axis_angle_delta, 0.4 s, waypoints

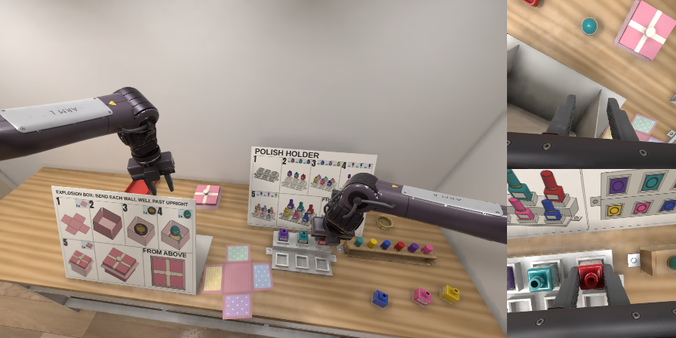R 451 -288 73, 24 -7 -97, -26 -97 0, 29. L 610 205 214, 0 0 -100, 17 -99 0, 40. Base. Camera 139 -13 697, 73 -11 -68, -14 -99 0

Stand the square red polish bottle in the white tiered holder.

right position: -0.1 0.0 -0.5; rotation: 1.00 -0.08 0.03 0.5; gripper: 4.0
left position: 0.0 0.0 0.0
base: 0.0 0.0 0.0
